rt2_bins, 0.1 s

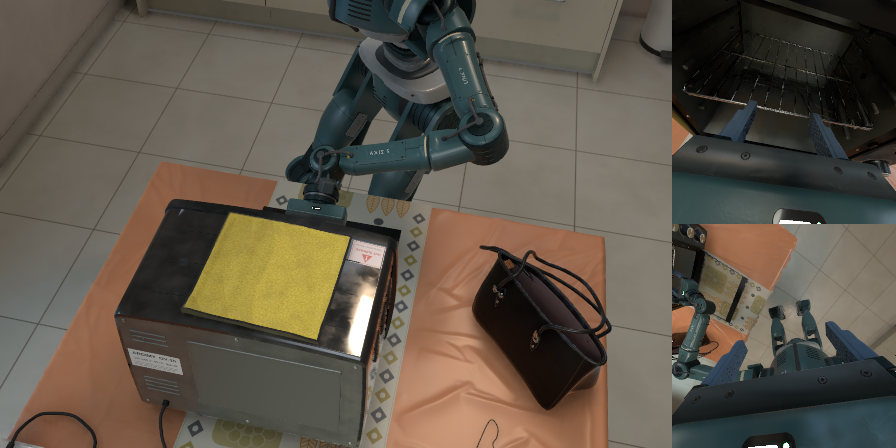R 352 1 1375, 0 0 -100, 0 -100 0, 110. L 518 480 928, 64 66 -40, 72 -70 0, 73. Camera 980 1274 2041, -37 -56 -74, -84 54 2

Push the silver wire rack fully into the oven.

0 128 128 128 128 128 128 0 129 129 128 128 128 128 86
